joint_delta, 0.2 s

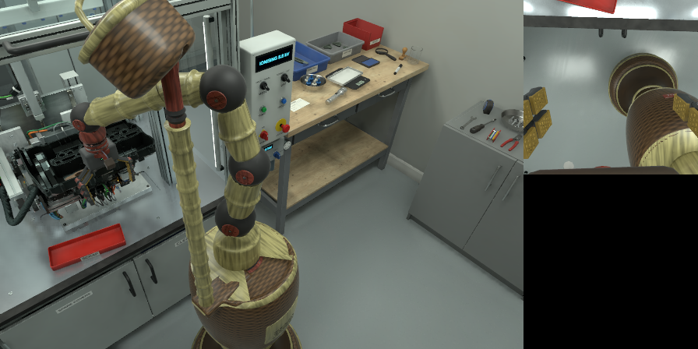R joints -31 -12 17 110 0 65 35, 381 213 1119, 0 0 -100, -7 -100 0, 132. Torso joints 165. Base. Camera -551 527 1973, 50 -55 -67, -73 -68 2

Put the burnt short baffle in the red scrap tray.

R504504500497500499496501
